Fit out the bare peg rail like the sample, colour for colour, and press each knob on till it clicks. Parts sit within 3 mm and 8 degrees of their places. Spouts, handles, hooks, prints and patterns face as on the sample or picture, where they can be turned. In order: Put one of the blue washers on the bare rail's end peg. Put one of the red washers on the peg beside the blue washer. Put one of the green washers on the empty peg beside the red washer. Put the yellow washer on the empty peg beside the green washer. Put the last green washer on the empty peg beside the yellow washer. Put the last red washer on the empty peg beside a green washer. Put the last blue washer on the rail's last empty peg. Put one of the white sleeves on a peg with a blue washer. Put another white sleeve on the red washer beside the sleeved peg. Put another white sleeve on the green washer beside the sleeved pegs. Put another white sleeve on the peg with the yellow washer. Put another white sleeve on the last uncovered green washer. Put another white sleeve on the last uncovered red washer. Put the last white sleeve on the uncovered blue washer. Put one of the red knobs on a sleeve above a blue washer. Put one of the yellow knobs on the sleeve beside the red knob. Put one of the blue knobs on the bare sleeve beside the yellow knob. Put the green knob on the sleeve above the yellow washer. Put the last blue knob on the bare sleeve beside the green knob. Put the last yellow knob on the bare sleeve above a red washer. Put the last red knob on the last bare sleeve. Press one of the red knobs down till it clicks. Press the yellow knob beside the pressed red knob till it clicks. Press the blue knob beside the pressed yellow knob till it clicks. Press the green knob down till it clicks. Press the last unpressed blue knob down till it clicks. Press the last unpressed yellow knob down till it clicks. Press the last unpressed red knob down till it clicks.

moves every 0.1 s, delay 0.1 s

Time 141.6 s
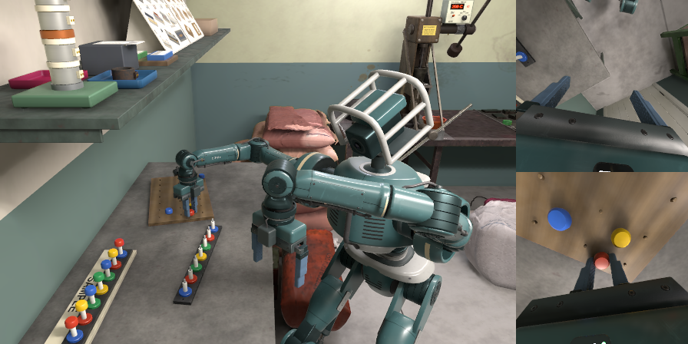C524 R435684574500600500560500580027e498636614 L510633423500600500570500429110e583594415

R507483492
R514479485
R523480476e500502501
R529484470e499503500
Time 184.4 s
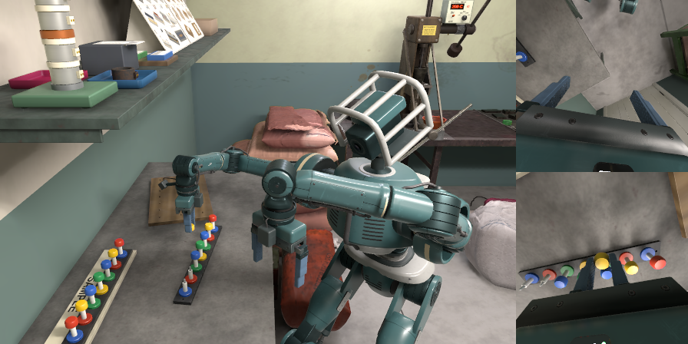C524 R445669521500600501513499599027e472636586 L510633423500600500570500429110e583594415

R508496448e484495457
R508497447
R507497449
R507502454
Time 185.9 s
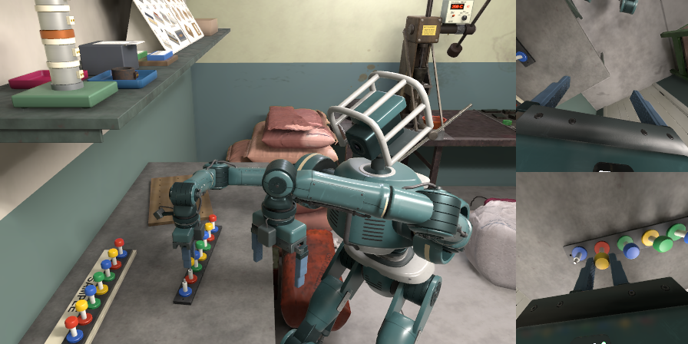C524 R451672481500600500513500599027e463635553 L510633423500600500570500429110e583594415

hold
hold
hold
R500502500
R500505499
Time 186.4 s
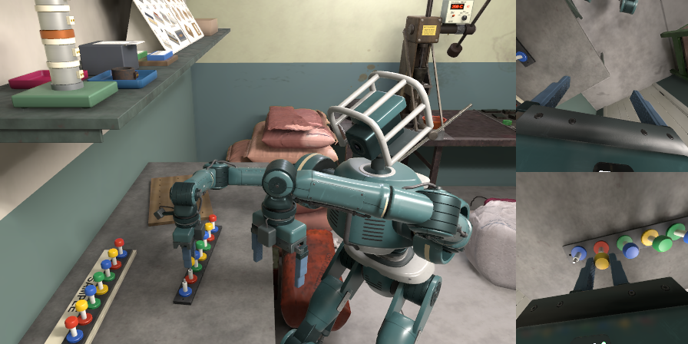C524 R451672482500600500513500599027e463635553 L510633423500600500570500429110e583594415

R500507499
R500508500
R500508501
R500506500
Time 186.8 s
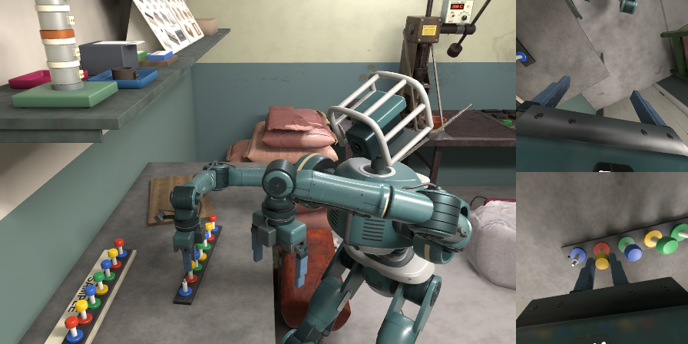C524 R451675482500600500513500599027e463636553 L510633423500600500570500429110e583594415

R500503500
hold
R500501500
hold
R500501500500500500510
hold
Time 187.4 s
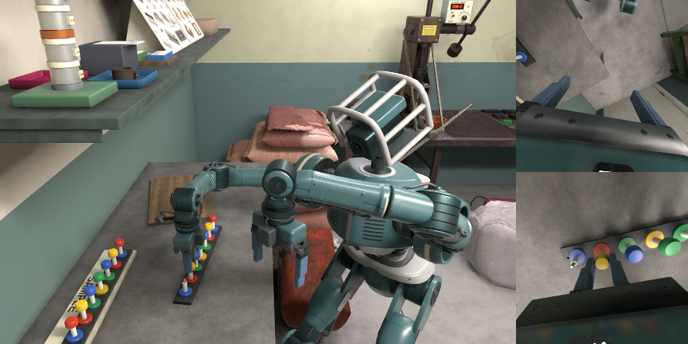C524 R451676482500600500513500599027e463637554 L510633423500600500570500429110e583594415

R500500500
R500494500
R500486500
R499475502e501486501
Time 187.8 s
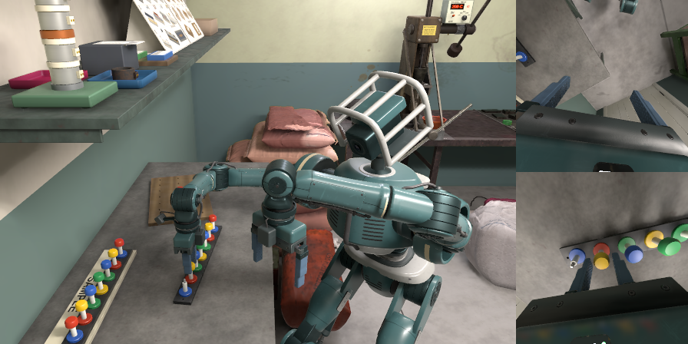C524 R451675482500600500513500599037e463637554 L510633423500600500570500429110e583594415

R498467507500501500500e501480503
R495471523500503500500e502485517
R491483539500504500500e504493532
R489497548500504500500e507501542
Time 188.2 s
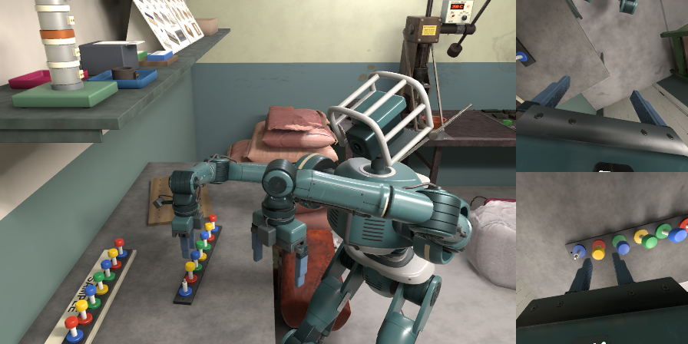C524 R450663486500600500515500599037e464630556 L510633423500600500570500429110e583594415

R488502551500504500500
R488503552500505500500
R487504552500505500500
R487505552501505500500
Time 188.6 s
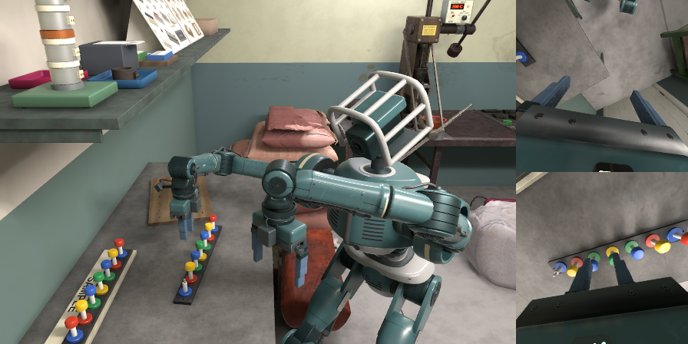C524 R445663507500600499522501598037e468632575 L510633423500600500570500429110e583594415

R488505552501505500500
R488504552500505500500
R488504551500505500500
R488504552500505499500
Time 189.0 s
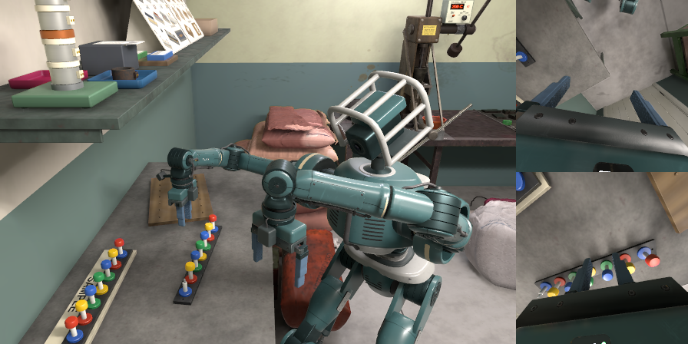C524 R440665527500600500528500596037e475634591 L510633423500600500570500429110e583594415

R488504551501504499500
R487504552501505500500
R488504552500505500500
R488504551500505500500
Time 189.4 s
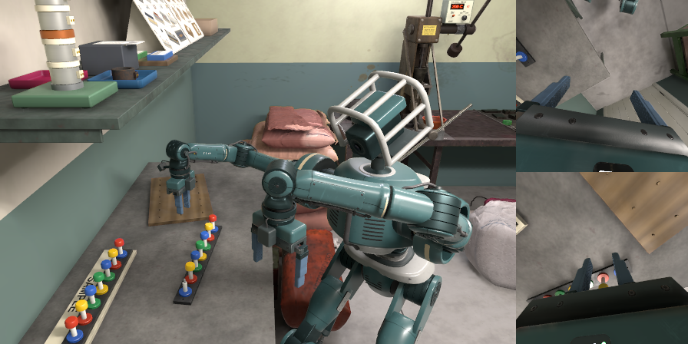C524 R434667552500600500536500593037e484635602 L510633423500600500570500429110e583594415

R488504552500505500500
R488504551500505500500
R488505552501505500500
R488505551501504500500
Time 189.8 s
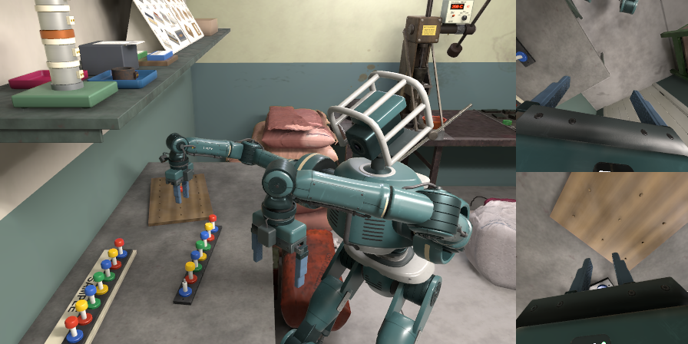C524 R428668574500600499543501590037e491636609 L510633423500600500570500429110e583594415

R488504551500504500500e505502505
R488504551500505500500e502503502
R488504551501505500500e499501499
R487504551501505501500e495499496
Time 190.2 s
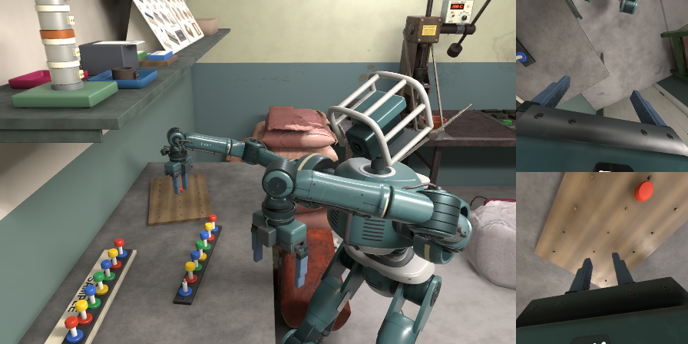C524 R423670597500600499549500587037e493636611 L510633423500600500570500429110e583594415

R487504550500505501500e490499492
R488504546500505500500
R490505539501504500500
R494508525
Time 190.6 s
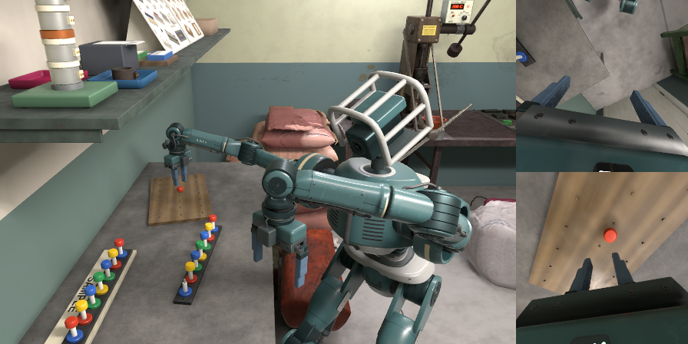C524 R418672619500600499555501583037e489636608 L510633423500600500570500429110e583594415

R497510512
R498507503
hold
hold
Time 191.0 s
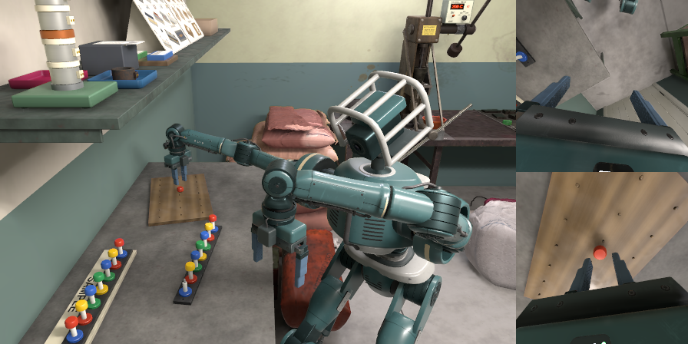C524 R416676626500600500556500583037e487635605 L510633423500600500570500429110e583594415

hold
R499504499
R499509499
R499515499
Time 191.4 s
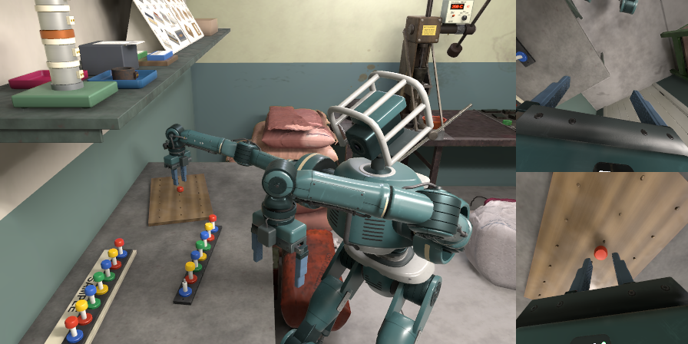C524 R416676626500600500557500583037e487635605 L510633423500600500570500429110e583594415

R499518499
R499516500
R500510500
R500504500
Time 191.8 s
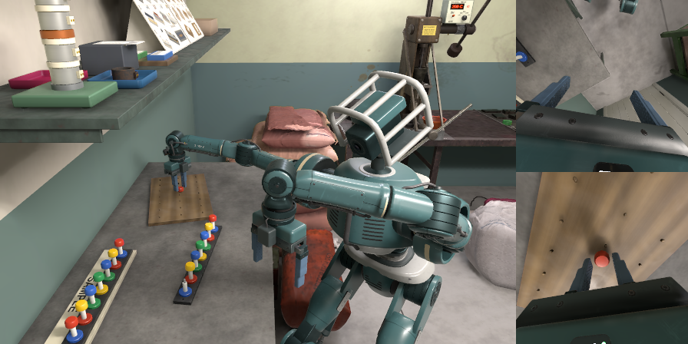C524 R415682625500600500557500582037e488636606 L510633423500600500570500429110e583594415

hold
hold
R500500499500500500484
hold
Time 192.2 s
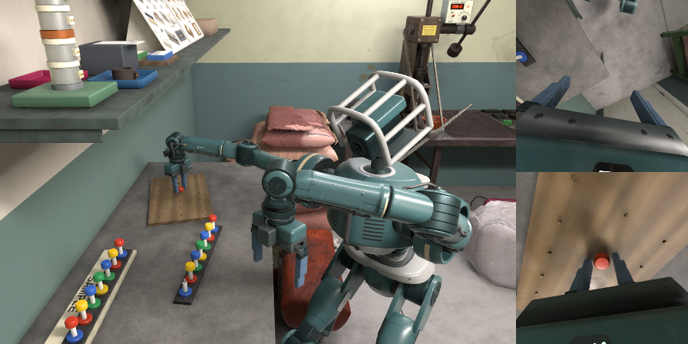C524 R415684625500600500557500582037e488636606 L510633423500600500570500429110e583594415

hold
hold
hold
hold
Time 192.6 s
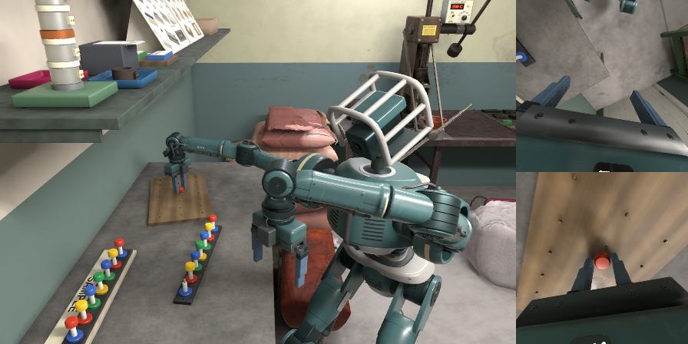C524 R415684625500600500557500582028e488636606 L510633423500600500570500429110e583594415

R500499500
R500494499
R500488496
R503484483
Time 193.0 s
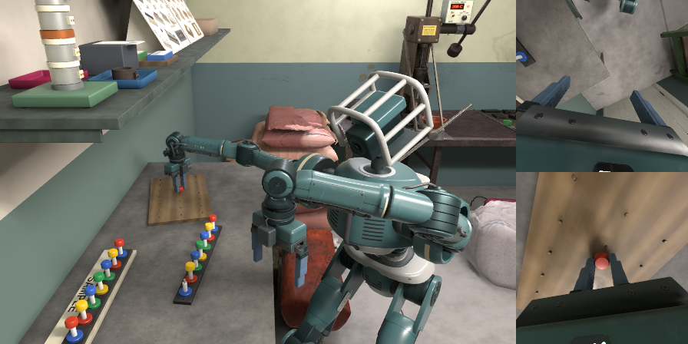C524 R415684625500600500557500582027e488636606 L510633423500600500570500429110e583594415

R506484469
R509488456
R511494449
R512496447
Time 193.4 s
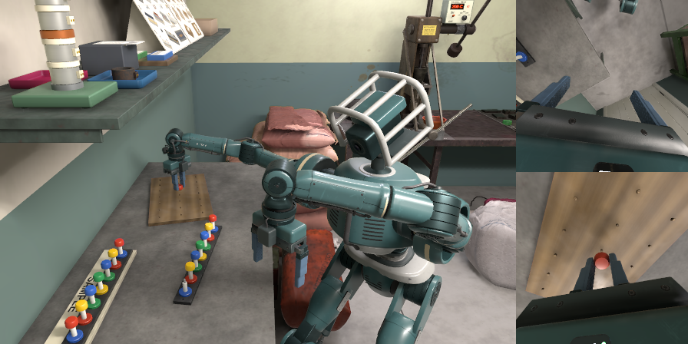C524 R418677613499600501557500582027e492635610 L510633423500600500570500429110e583594415

R511496447e502503503
R511496446e498504499
R510496445
R511496445
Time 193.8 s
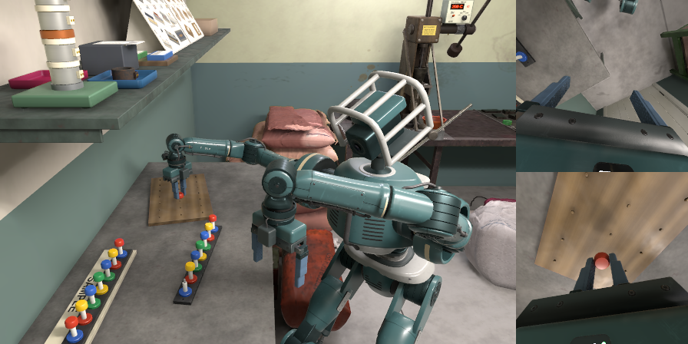C524 R423675590500600500557500582027e493636611 L510633423500600500570500429110e583594415

R511496446
R511496446
R510496446500500501500
R510496447
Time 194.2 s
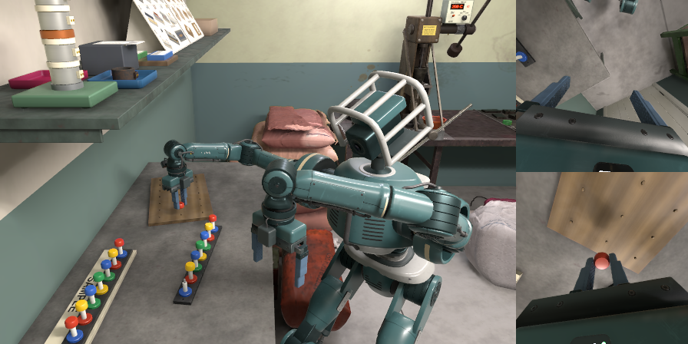C524 R428673566500600500557500582027e488636607 L510633423500600500570500429110e583594415

R511496446
R511496446
R511496446
R511495446499500500500
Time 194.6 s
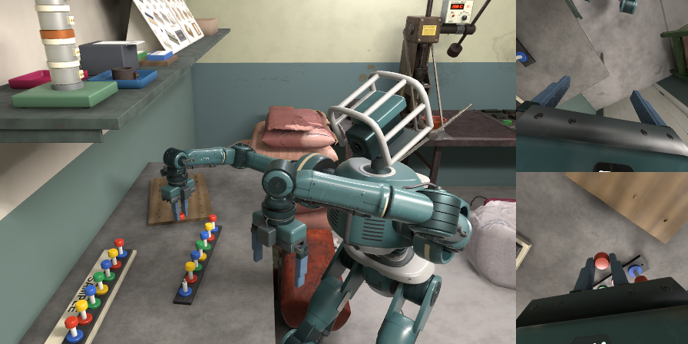C524 R433672543500600501557500582027e480636598 L510633423500600500570500429110e583594415

R511495446e480496468
R511496446e481495465
R511496446e482496463
R511496447e483497459
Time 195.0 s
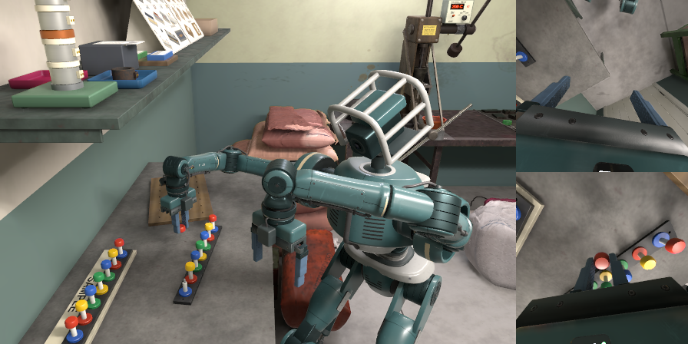C524 R438670520500600500557500582027e471634584 L510633423500600500570500429110e583594415

R511496446e486496459
R511496446
R511496446
R511495446
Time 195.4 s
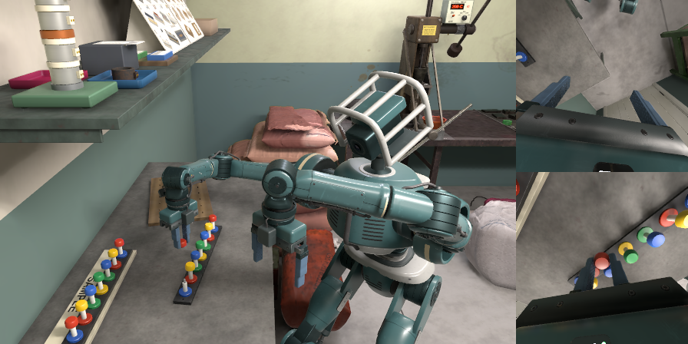C524 R443668497500600500557500582027e465633565 L510633423500600500570500429110e583594415

R511496448
R510501452
R508506459
R505510475
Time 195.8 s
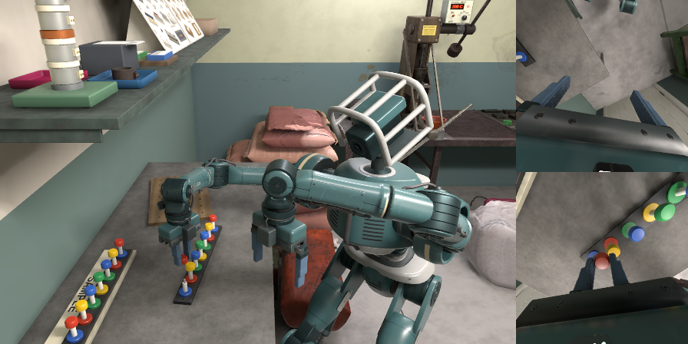C524 R448667474501600500557499582027e463631545 L510633423500600500570500429110e583594415

R502512490
R500509499
R500504500
hold
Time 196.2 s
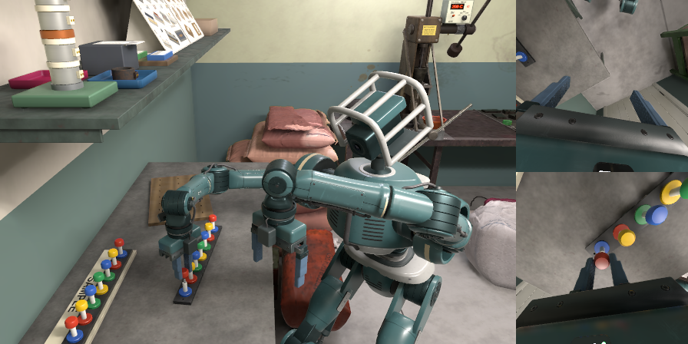C524 R449671468500600500557500582027e464633539 L510633423500600500570500429110e583594415

hold
R500502500
R501504500500500501500
R501505501
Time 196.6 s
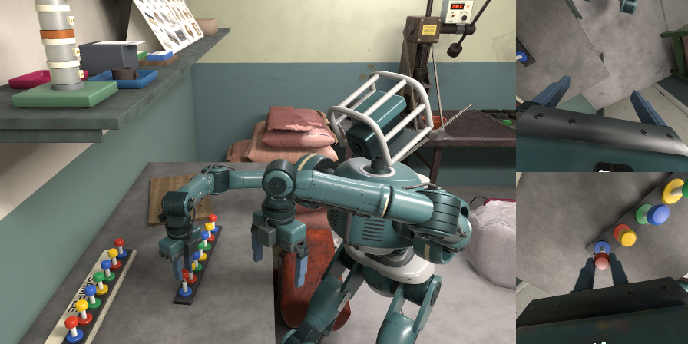C524 R449672468500600500557500582027e464633539 L510633423500600500570500429110e583594415

R500506501
R500506500
R500506500
R500505500
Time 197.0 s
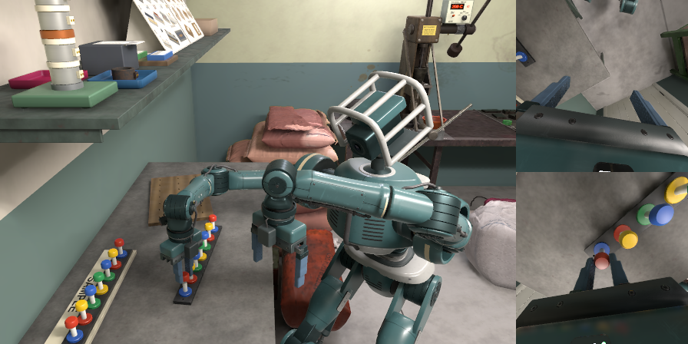C524 R449674468500600500557500582027e464634540 L510633423500600500570500429110e583594415

R500505500
hold
hold
hold
R500500500500500500510
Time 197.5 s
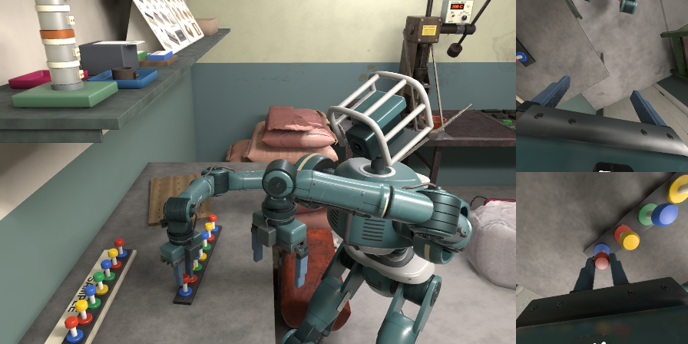C524 R449676468500600500557500582027e464635540 L510633423500600500570500429110e583594415

hold
R500494500
R500488500
R500484499
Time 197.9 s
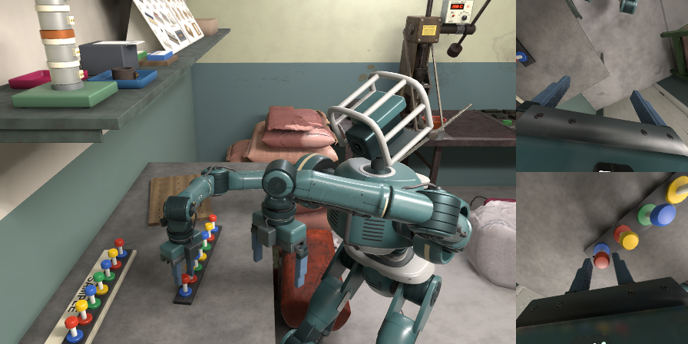C524 R449674468500600500557500582037e464634540 L510633423500600500570500429110e583594415

R500486500
R500491500
hold
hold
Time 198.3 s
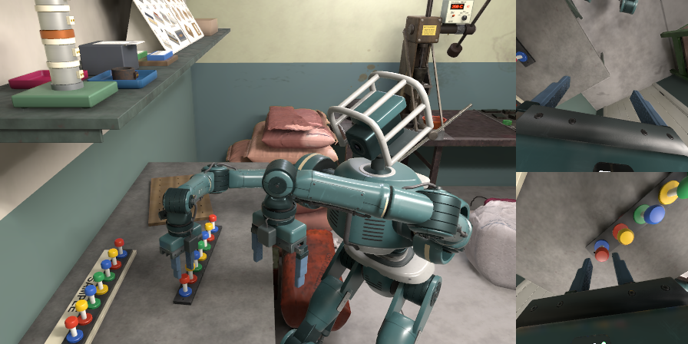C524 R449670468499600500557500582037e464632539 L510633423500600500570500429110e583594415

R500501500500500499469
hold
R500500500500500500500
hold
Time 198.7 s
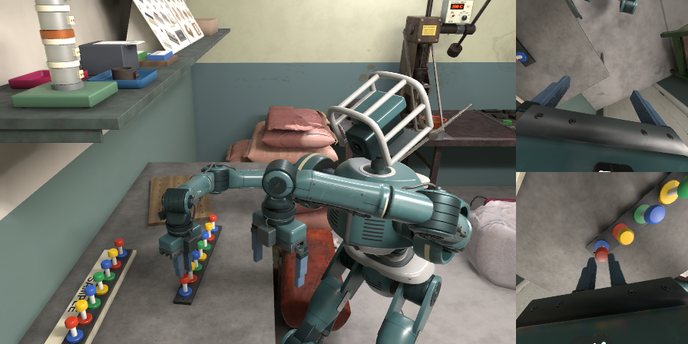C524 R449670468500600500557500582018e464632539 L510633423500600500570500429110e583594415

hold
hold
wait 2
R500503500
R500506500
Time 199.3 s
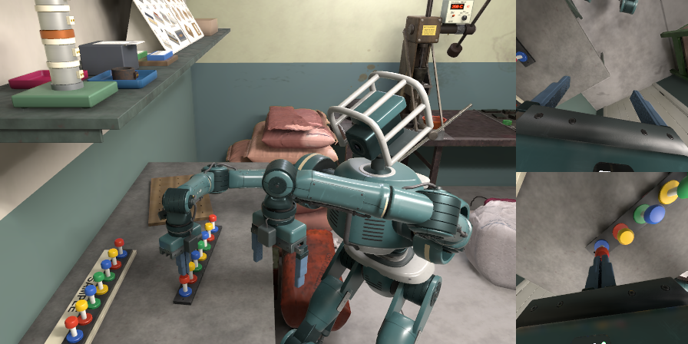C524 R449670468500600500557500582002e464632539 L510633423500600500570500429110e583594415

R499509500
R499509500
R500511500
R500513501
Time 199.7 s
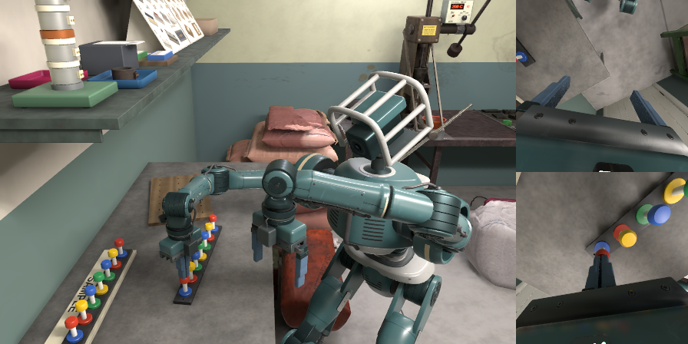C524 R449672468500600499557501582002e464633540 L511633423500600500570500429110e583594415

R500517501
R500519501
hold
hold
R500514501
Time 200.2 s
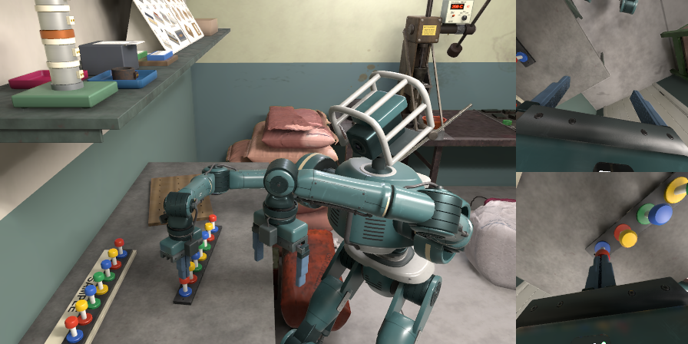C524 R449673468499600498557502582002e464634540 L511633423500600500570500429110e583594415

R500508501
R501497503
R501488507
R503486519
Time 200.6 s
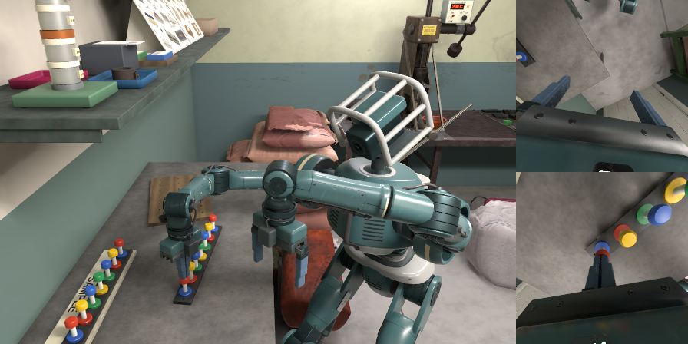C524 R449672468500600500557500582002e464633540 L510634423500600500570500429110e583595415

R505492529
R504502529
R503507523
R502509513
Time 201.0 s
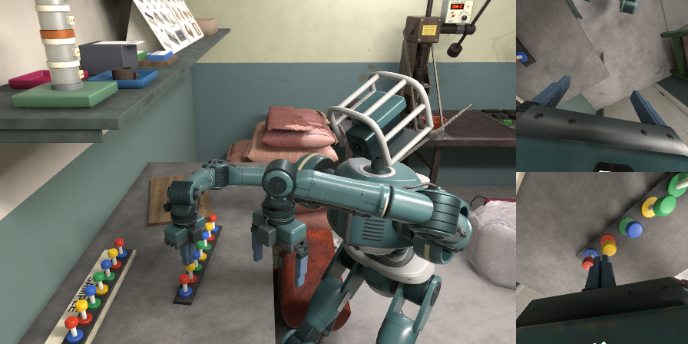C524 R451669477500600500557500582002e463633550 L510633423500600500570500429110e583594416

R500511504
R500514500
R500515500
R500520500
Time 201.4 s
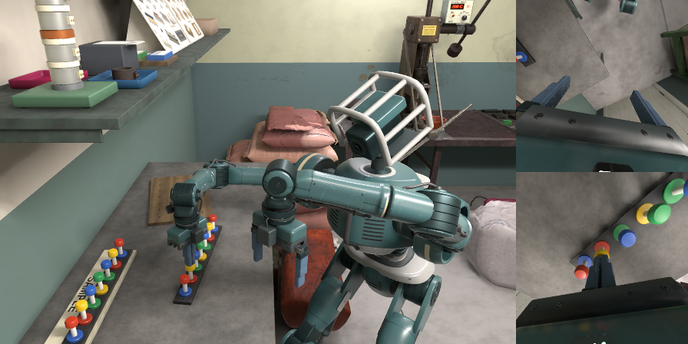C524 R451672481499600499557501582002e463635554 L511633423500600500570500429110e583594415

R499523500
R500523500
hold
hold
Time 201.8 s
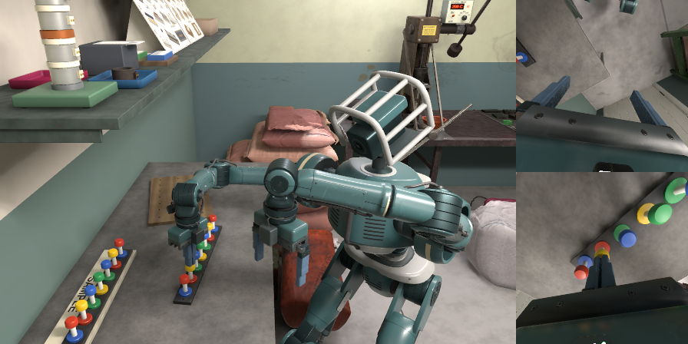C524 R451673481498600498557502582002e463635554 L511633423499600500570500429110e583594415

R500519500
R500514500e500501499
R500505500e500497499
R500495502
R501490509
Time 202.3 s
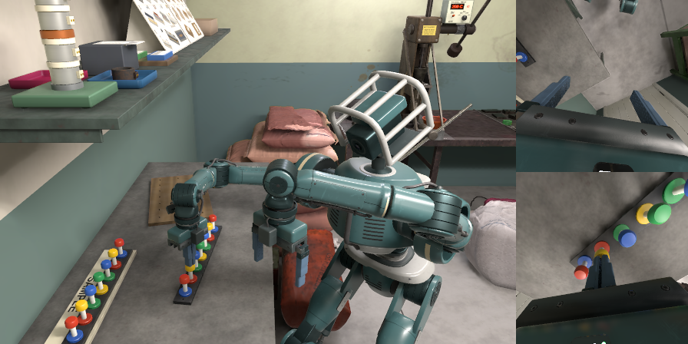C524 R451673481499600499557501582002e463634554 L511633423500600500570500429110e583594415

R503487518
R504492526
R504498528
R503505522
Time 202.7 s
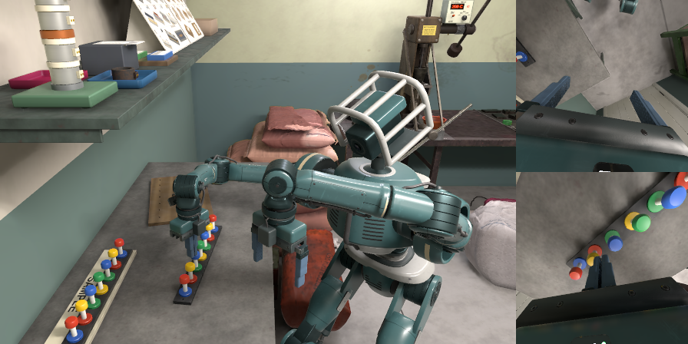C524 R452669488500600500557500582002e464633560 L510633423500600500570500429110e583594415

R502509513
R501512505
R500512502
R500513500
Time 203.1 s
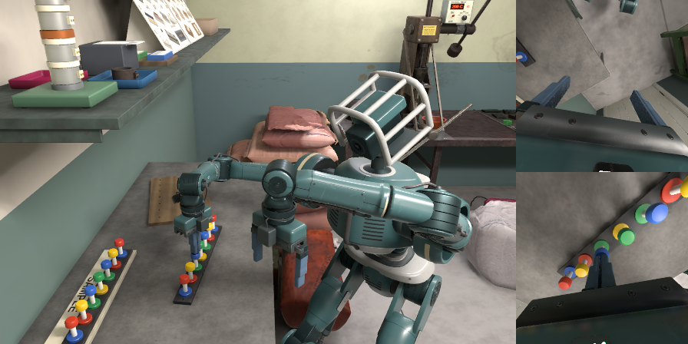C524 R453671495500600500557500582002e465635567 L510633423500600500570500429110e583594415

R499516500
R499520500
R499523501
R500523501
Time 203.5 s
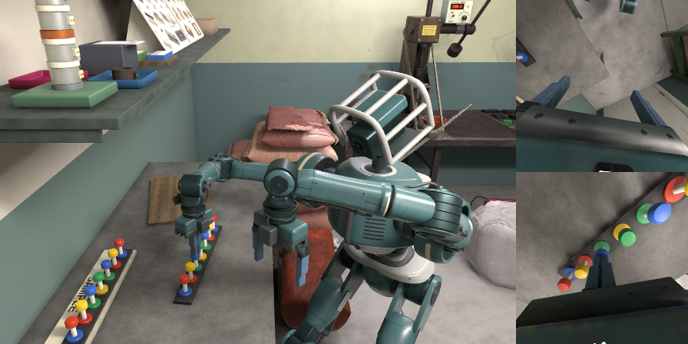C524 R453673495499600499557502582002e465635567 L511633423500600500570500429110e583594415

hold
hold
R500518500
R500512500
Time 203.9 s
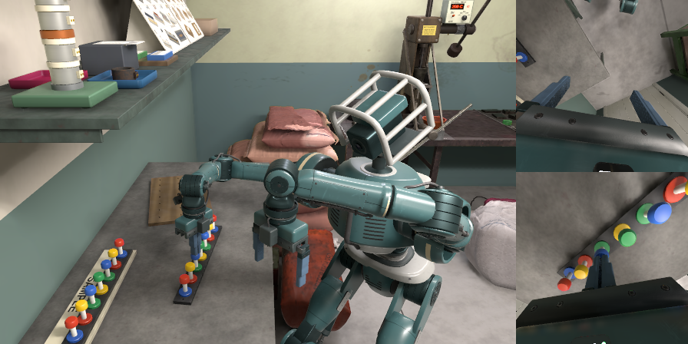C524 R453673495498600498557502582002e465635568 L511633423500600500570500429110e583594415

R500501501
R500491504
R502487515
R504490527
